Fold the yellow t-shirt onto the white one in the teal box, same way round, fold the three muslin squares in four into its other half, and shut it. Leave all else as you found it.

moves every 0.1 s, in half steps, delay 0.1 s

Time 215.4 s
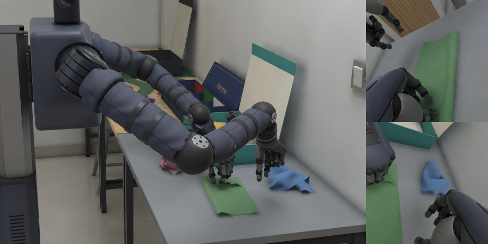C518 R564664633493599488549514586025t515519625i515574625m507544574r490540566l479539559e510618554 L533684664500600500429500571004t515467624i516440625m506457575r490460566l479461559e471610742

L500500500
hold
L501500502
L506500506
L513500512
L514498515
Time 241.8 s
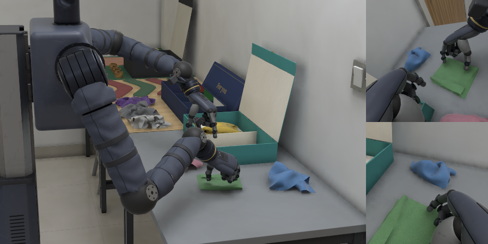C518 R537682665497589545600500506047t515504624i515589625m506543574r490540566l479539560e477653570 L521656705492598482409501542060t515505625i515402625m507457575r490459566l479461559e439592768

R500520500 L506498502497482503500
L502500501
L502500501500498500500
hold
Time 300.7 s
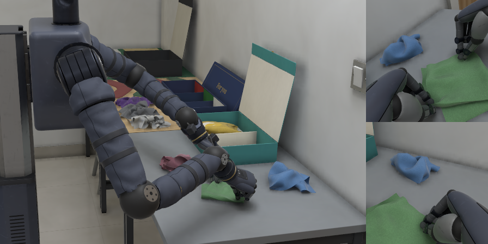C518 R548685643493588546598499517000t509546624i517549625m506545562r490543556l478542551e479646551 L533685672499597477400500504000t515462626i518449626m506455563r490459557l479459552e461618747

Lm500499499
Lr499499499l500499499
Lr500498499
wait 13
R501498496498500501500 L501500498500498500500
R502484492495500503500 L499494496502496501500
R502466488494500500500t507503499i500496498m500500502r500499502l501499502 L496488493504494499500
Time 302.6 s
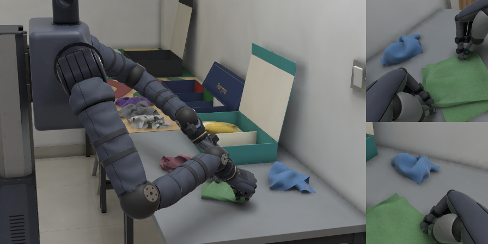C518 R548684642492589545598500517000t508546623i518548625m506545562r490543556l478542551e480645550 L533685672499597477400500503000t515462626i518448626m506455563r490457556l478458551e461618746

R499450481492498500500t507485502i498515502m500499508r500498505l500499503 L490484493504492499500t501485495i501512496
R496448472490496499500t507474501i498527501r500496507l501497507 L486488492504490499500t501489496i500508497
R494454465492492500500t506474501i498526501m500499508r500498507l501498504 L488494492504490499500m500500501r500500501l500500501
R492462456492492500500m500499504 L488498492504490499500m500500502r500501501
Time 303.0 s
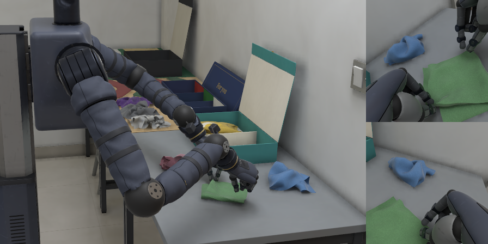C518 R548675637492592539598500519013t515528625i516567626m506544570r490540562l478540556e483641545 L531682670501598480400500497000t514462625i517449626m506455563r490457556l478458551e461620745

R492462450492492498500m500499503r500500502l500500502 L488498492504488501500t501488497r500501501
R490464449492492498500m500500502r500500502 L486498492502488501500l501501501
R490468451492492498500 L488498492502490499500r500500501
R490472451495492496500l501500501 L490500493502490499500
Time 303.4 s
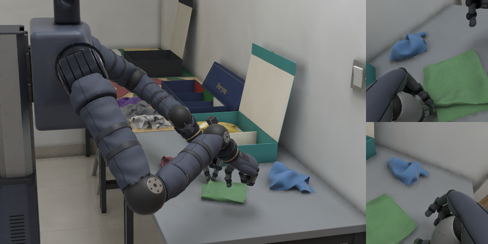C518 R546667626491594534597500525028t515517625i515577626m506543574r490540566l478539559e483634535 L528682669502598482401500489000t514461625i517448626m506455565r490458557l478459552e461622744

R490474449495494494500 L490502493502490501500
R489476447496494493500 L491506495504490501500
R487476446496494493500 L491506495504490501500
R485478445496494493500 L491506495502490501500
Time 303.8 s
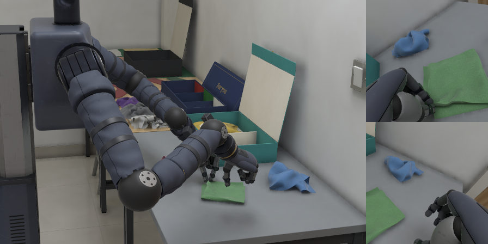C518 R544661615495595530596496529029t515516625i515577626m506543574r490540566l479539559e479626524 L526683668503599485402500481000t514461625i517448626m506455565r490458558l479459552e461625741

R487482446496494493500 L491508495502490501500
R489488455497494495500 L493508496502492501500
R493492469497496495500e487460469 L497506497502494501500
R496496484
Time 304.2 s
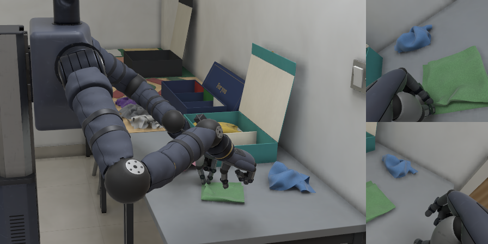C518 R541658605498596527594492534029t515516625i515577626m506543574r490540566l479539559e474616515 L524684667504599486403500475000t514461625i517448626m506455565r490458558l479459552e461627739

hold
hold
hold
hold
hold
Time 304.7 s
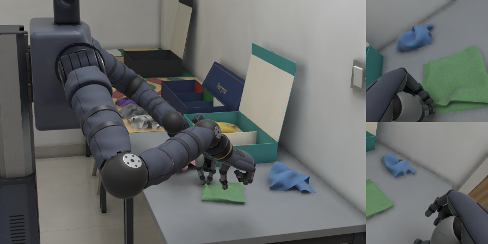C518 R541657604499596527594492534029t515516625i515577626m506543574r490540566l479539559e474615515 L524684667504599486403500474000t514461625i517448626m506455565r490458558l479459552e461627739

L498500499
L498498499
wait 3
L496500501t501492497i501506498m500501501r500500501l500500501
L494498500t501503499i499495500m500501505r500500502l501501502
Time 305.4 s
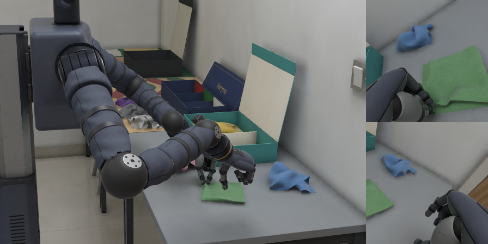C518 R541657604499596527594492534029t515516625i515577626m506543574r490540566l479539559e474615515 L524684667504599486403500474000t514461625i516448626m506455565r490458558l479459552e461627739

L492498498t501515499i499483500m500500506r500502506l500501505
L492498498t501519500i499479500m500500506l500501503e504494501
L492498498t500515500m500499503r500501505l500500502
L494496498m500500502r500500502l500500502
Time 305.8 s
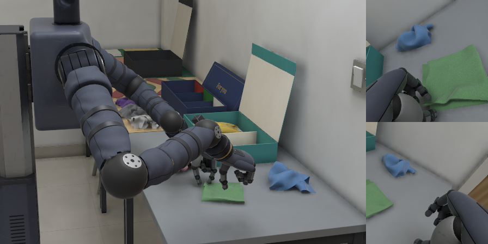C518 R541657604499596527594492534029t515516625i515577626m506543574r490540566l479539559e474615515 L523684666504599486403500474019t515476625i516430626m506456572r490460564l478461557e461626739

L492498498m500500502r500500502
L494498498l500500502
L496498499m500501501
hold
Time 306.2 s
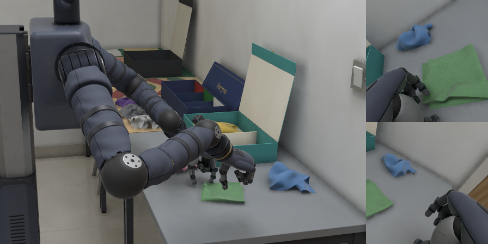C518 R541658604499596527594492534029t515516625i515577626m506543574r490540566l479539559e474615515 L521683666504599486403500474025t515480625i515426626m506456574r490460566l478461559e461626740

hold
L500478500500504500500
L501458498500510500500
L503456497502520501500
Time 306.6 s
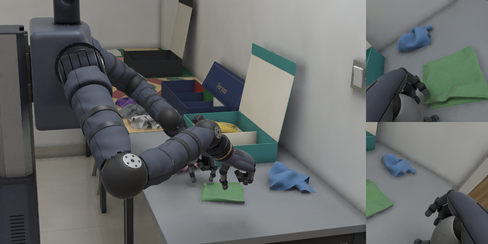C518 R541658604499596527594492534029t515516625i515577626m506543574r490540566l479539559e474615515 L521679666503599486403500477024t515481625i515426626m506457574r490460566l478461559e461624741

L504468493502528501500
L505476489502532499500
L506482487502534499500
L508486486502536501500e513470512
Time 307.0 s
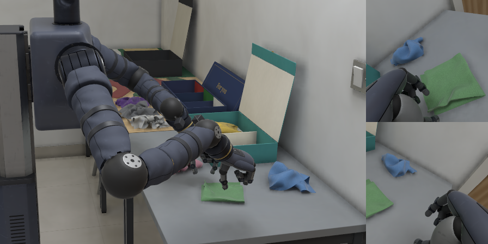C518 R541658604499596527594492534029t515516625i515577626m506543574r490540566l479539559e474615515 L522673664501599488400501500024t515481625i515426626m506457574r490460566l478461559e463619744

L511488485500536500500e516468509
L510490482500536500500
L510490480502536501500
L511492478502536499500
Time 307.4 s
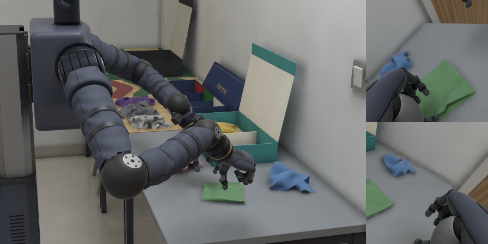C518 R541658604499596527594492534029t515516625i515577626m506543574r490540566l479539559e474615515 L524671660497599489404500527024t515481625i515426626m506457574r490460566l478461559e467613745

L513494477501534498500
L511496476500534500500
L511496476502536501500
L511496478502536499500
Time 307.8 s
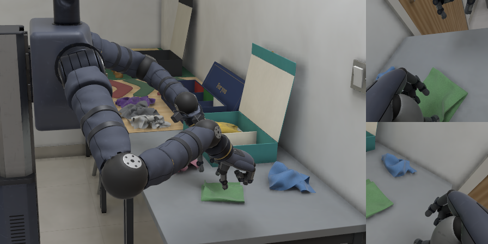C518 R541657604499596527594492534029t515516625i515577626m506543574r490540566l479539559e474615515 L527670655495600492414500551024t515481625i515426626m506457574r490460566l478461559e471608743

L508498480502536499500e527468485
L508500480501536498500
L510500480501536498500
L508502480501534498500
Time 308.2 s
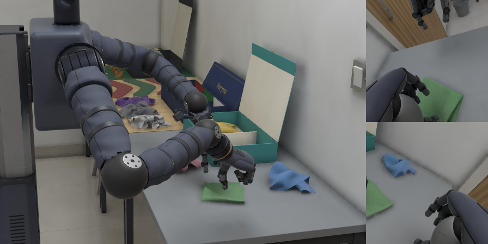C518 R541657604499596527594492534029t515516625i515577626m506543574r490540566l479539559e474615515 L529670651495600494430500572024t515481625i515426626m506457574r490460566l478461559e477603739

L508502481501534496500
L506504481501536496500
L508504480499536496500
L508506480499536498500
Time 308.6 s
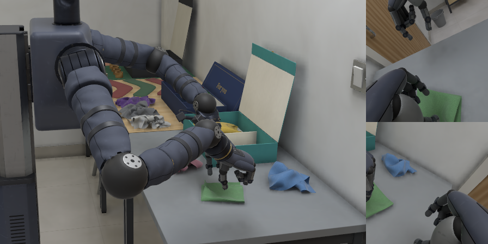C518 R541658604499596527594492534029t515516625i515577626m506543574r490540566l479539559e474615515 L531671647496600496451501587024t515481625i515426626m506457574r490460566l478461559e481601735

L508508480501536498500
L508508480501536496500
L506510479501536496500
L506510479501536496500
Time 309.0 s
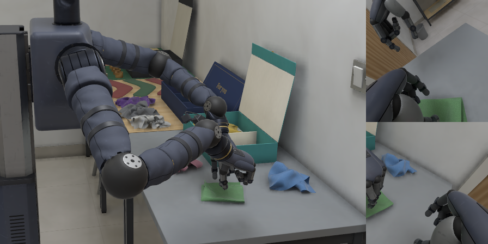C518 R541658604499596527594492534029t515516625i515577626m506543574r490540566l479539559e474615515 L532673642497600497475502597024t515481625i515426626m506457574r490460566l478461559e483605728

L508512480501536496500
L509512478499536496500e515512457
L506514479499534496500
L507512483501528496500
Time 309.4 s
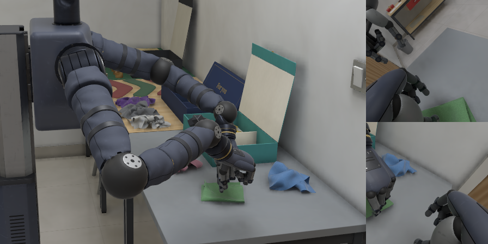C518 R541658604499596527594492534029t515516625i515577626m506543574r490540566l479539559e474615515 L534675638499600498502502600024t515481625i515426626m506457574r490460566l478461559e486608719

L503510489501520498500
L502504494
L501500498500504500500
hold
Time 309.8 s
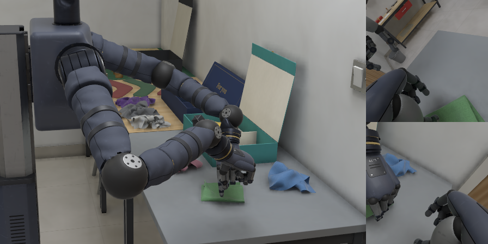C518 R541658604499596527594492534029t515516625i515577626m506543574r490540566l479539559e474615515 L535677636500600498511502599024t515481625i515426626m506457574r490460566l478461559e487609715

hold
L500506500
L499512502
L499518502
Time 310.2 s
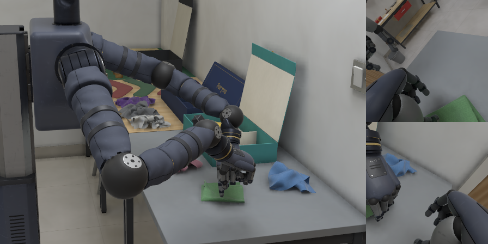C518 R541658604499596527594492534029t515516625i515577626m506543574r490540566l479539559e474615515 L535678636500600498511502599024t515481625i515426626m506457574r490460566l478461559e487610714

L501522502
L500526500
L499526502502502501500
L499520502
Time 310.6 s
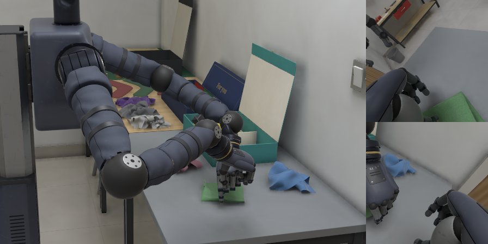C518 R541658604499596527594492534029t515516625i515577626m506543574r490540566l479539559e474615515 L535683636500600499512501599024t515481625i515426626m506457574r490460566l478461559e486613712

L500514500
hold
L500502500
hold
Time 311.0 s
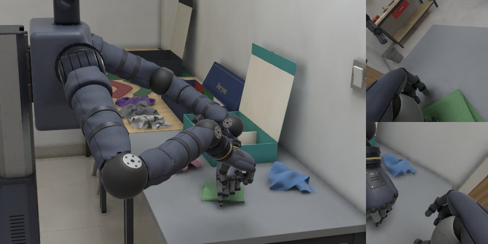C518 R541658604499596527594492534029t515516625i515577626m506543574r490540566l479539559e474615515 L535685636500600499512501599024t515480625i515426626m506457574r490460566l478461559e486614711

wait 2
L499502502
L499504502
L500504500
L500504500
Lt500501500
L499506502t500499500i499501500
Lt500494499i500506499r500500499
L500506506t500496500i500504500r499500500
L500504506i500503500
